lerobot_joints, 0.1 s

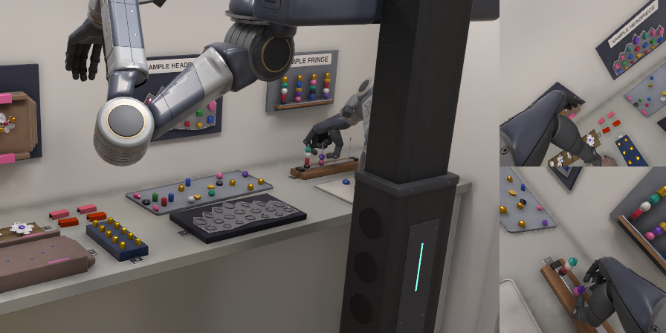R joints -5 13 41 99 26 -89 -58, 454 -296 864, 4 3 -100, 90 44 5, 15, tips 18 26 107, 17 68 107, 7 44 71, -10 41 61, -22 39 57. L joints 91 69 -43 116 79 -104 10, 355 402 1149, 0 0 -100, -100 0 0, 96, tips 15 12 123, 21 -106 124, 4 -106 125, -13 -107 122, -28 -104 102. Torso joints 625. Base. Camera -941 947 1434, 77 -55 -31, -57 -82 6
{"right_j1.pos": -5.4, "right_j2.pos": 12.9, "right_j3.pos": 41.0, "right_j4.pos": 99.2, "right_j5.pos": 26.4, "right_j6.pos": -88.8, "right_j7.pos": -57.9, "right_grip.pos": 15, "right_thumb_x.pos": 17.6, "right_thumb_y.pos": 26.1, "right_thumb_z.pos": 106.5, "right_index_x.pos": 17.1, "right_index_y.pos": 67.9, "right_index_z.pos": 107.5, "right_middle_x.pos": 6.6, "right_middle_y.pos": 43.7, "right_middle_z.pos": 71.0, "right_ring_x.pos": -9.9, "right_ring_y.pos": 41.2, "right_ring_z.pos": 61.2, "right_little_x.pos": -21.8, "right_little_y.pos": 39.1, "right_little_z.pos": 56.8, "left_j1.pos": 91.2, "left_j2.pos": 69.3, "left_j3.pos": -43.0, "left_j4.pos": 116.1, "left_j5.pos": 79.3, "left_j6.pos": -104.2, "left_j7.pos": 9.9, "left_grip.pos": 100, "left_thumb_x.pos": 15.0, "left_thumb_y.pos": 12.0, "left_thumb_z.pos": 123.1, "left_index_x.pos": 21.1, "left_index_y.pos": -105.6, "left_index_z.pos": 124.2, "left_middle_x.pos": 4.0, "left_middle_y.pos": -106.2, "left_middle_z.pos": 125.3, "left_ring_x.pos": -12.6, "left_ring_y.pos": -106.9, "left_ring_z.pos": 121.5, "left_little_x.pos": -28.2, "left_little_y.pos": -104.4, "left_little_z.pos": 102.2, "t1.pos": 625.0, "forward.pos": 0.0, "left.pos": 0.0, "turn_left.pos": 0.0}

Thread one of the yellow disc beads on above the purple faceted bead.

{"right_j1.pos": -4.7, "right_j2.pos": 15.6, "right_j3.pos": 40.2, "right_j4.pos": 102.5, "right_j5.pos": 24.8, "right_j6.pos": -93.7, "right_j7.pos": -55.7, "right_grip.pos": 16, "right_thumb_x.pos": 17.5, "right_thumb_y.pos": 26.0, "right_thumb_z.pos": 106.5, "right_index_x.pos": 17.0, "right_index_y.pos": 68.0, "right_index_z.pos": 107.4, "right_middle_x.pos": 6.6, "right_middle_y.pos": 43.4, "right_middle_z.pos": 73.5, "right_ring_x.pos": -9.9, "right_ring_y.pos": 41.3, "right_ring_z.pos": 62.8, "right_little_x.pos": -20.8, "right_little_y.pos": 39.3, "right_little_z.pos": 59.0, "left_j1.pos": 91.2, "left_j2.pos": 69.3, "left_j3.pos": -43.0, "left_j4.pos": 116.1, "left_j5.pos": 79.3, "left_j6.pos": -104.2, "left_j7.pos": 9.9, "left_grip.pos": 100, "left_thumb_x.pos": 15.0, "left_thumb_y.pos": 12.0, "left_thumb_z.pos": 123.1, "left_index_x.pos": 21.1, "left_index_y.pos": -105.6, "left_index_z.pos": 124.2, "left_middle_x.pos": 4.0, "left_middle_y.pos": -106.2, "left_middle_z.pos": 125.3, "left_ring_x.pos": -12.6, "left_ring_y.pos": -106.9, "left_ring_z.pos": 121.5, "left_little_x.pos": -28.2, "left_little_y.pos": -104.4, "left_little_z.pos": 102.2, "t1.pos": 625.1, "forward.pos": 0.0, "left.pos": 0.0, "turn_left.pos": 0.0}
